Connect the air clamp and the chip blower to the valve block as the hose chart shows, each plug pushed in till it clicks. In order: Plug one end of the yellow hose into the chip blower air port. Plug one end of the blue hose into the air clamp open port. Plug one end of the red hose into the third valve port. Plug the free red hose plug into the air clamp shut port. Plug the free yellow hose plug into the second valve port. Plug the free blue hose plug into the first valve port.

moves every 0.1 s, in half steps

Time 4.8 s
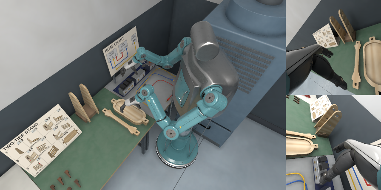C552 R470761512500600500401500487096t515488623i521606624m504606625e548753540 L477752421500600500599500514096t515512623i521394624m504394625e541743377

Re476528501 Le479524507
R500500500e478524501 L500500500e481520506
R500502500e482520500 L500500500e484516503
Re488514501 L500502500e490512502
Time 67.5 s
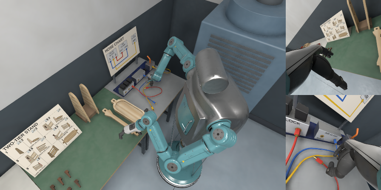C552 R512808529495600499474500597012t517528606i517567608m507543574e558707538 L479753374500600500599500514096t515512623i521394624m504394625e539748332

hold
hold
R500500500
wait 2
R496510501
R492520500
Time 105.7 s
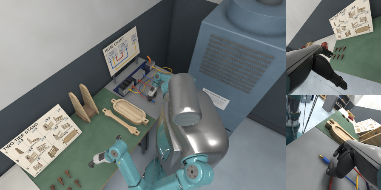C552 R517818490504600496429500429013t517527606i517566608m507544574e578742469 L443753332500600500599500515096t515512623i521394624m504394625e503748290

R504538499
R502528500
R500516500
R500510500
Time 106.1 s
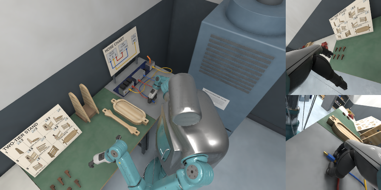C552 R518825490504600497428500430013t517527606i517566608m507544574e576745468 L442753332500600500599500515096t515512623i521394624m504394625e503748290

hold
hold
Rt500503500i500498500
Rt501505500i501495500
hold
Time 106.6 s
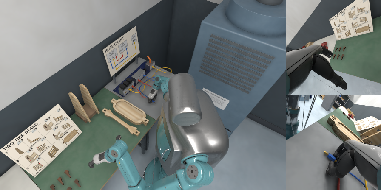C552 R518825490504600497428500430009t517529606i518564607m507544574e576745468 L443753332500600500599500515096t515512623i521394624m504394625e503748290

Ri500495500
Rt500502500i500495500
Ri500498501
Rt500505497i501494497m500500499
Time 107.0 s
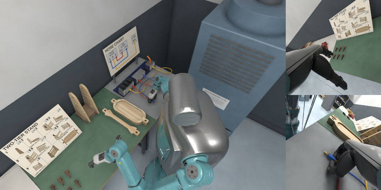C552 R518825490504600497428500430005t518532607i518560608m507544574e576745468 L442753332500600500599500515096t515512623i521394624m504394625e503748290

Rt502513492i503487492m500500497
Rt502519488i504481487
Ri503483488m500500497
Rt502520489i502482489m500500497
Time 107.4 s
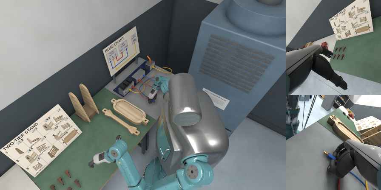C552 R518825490504600497428500430001t518534605i520558606m507544571e576745468 L443753332500600500599500515096t515512623i521394624m504394625e503748290

Rt503520489m500500497
Rm500500497
Rm500500497
R500496500
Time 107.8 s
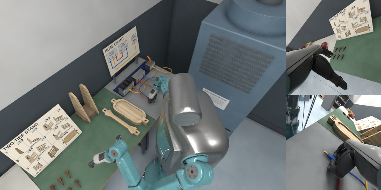C552 R518825490504600497428500430001t518535606i519558607m507544567e576745468 L443753332500600500599500515096t515512623i521394624m504394625e503748290

R500492500i504481488m500500497
R500482500500502500500
R498472500
R494462501500506498500m500501498
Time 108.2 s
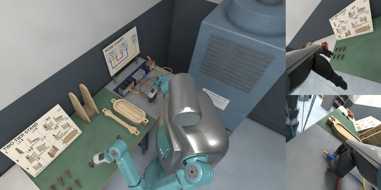C552 R518822490504600497428500431001t518535606i519558607m507544564e578744468 L443753332500600500599500515096t515512623i521394624m504394625e503748290

R489458505502514498500
R479460507503526495500
R470466511505538493500
R460470513506548490500
